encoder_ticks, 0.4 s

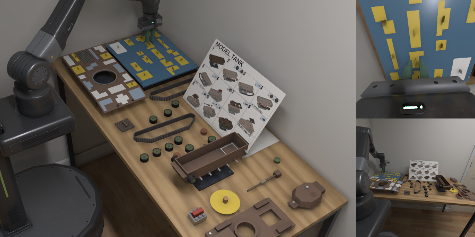R joints -21 61 53 0 66 111, 702 173 875, -1 0 -100, -100 1 1, 17. Torso joints 462. Base. Camera -302 -1422 2102, 44 58 -68, 82 -56 5
1813,2745,2649,2049,2801,3314,17,462,0,0,2048

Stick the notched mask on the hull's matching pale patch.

1813,2761,2655,2049,2777,3314,17,462,0,0,2048
